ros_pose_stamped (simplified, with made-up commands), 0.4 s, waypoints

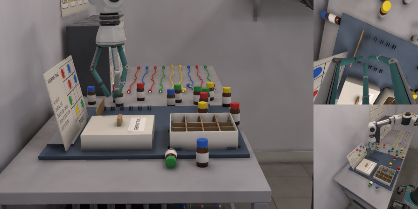R 679 -9 85, 0 0 -100, -100 8 0, 19, tips 0 -16 199, 14 8 200, -13 8 200. Base. Camera 412 1347 403, 10 -96 -25, -100 -9 -2
pose: {position: {x: 0.6786, y: -0.0088, z: 0.0850}, orientation: {x: 0.678, y: -0.735, z: -0.001, w: 0.001}}
gripper: {position: 0.0189}
thumb: {thumb_x: 0.0000, thumb_y: -0.0160, thumb_z: 0.1994}
index: {index_x: 0.0136, index_y: 0.0083, index_z: 0.1998}
middle: {middle_x: -0.0135, middle_y: 0.0078, middle_z: 0.1995}
base: {forward: 0.0000, left: 0.0000, turn_left: 0.000}

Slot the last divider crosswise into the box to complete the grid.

pose: {position: {x: 0.7191, y: -0.0378, z: 0.0811}, orientation: {x: 0.731, y: -0.683, z: -0.003, w: 0.002}}
thumb: {thumb_x: 0.0000, thumb_y: -0.0159, thumb_z: 0.1994}
index: {index_x: 0.0137, index_y: 0.0083, index_z: 0.1998}
middle: {middle_x: -0.0129, middle_y: 0.0082, middle_z: 0.1995}
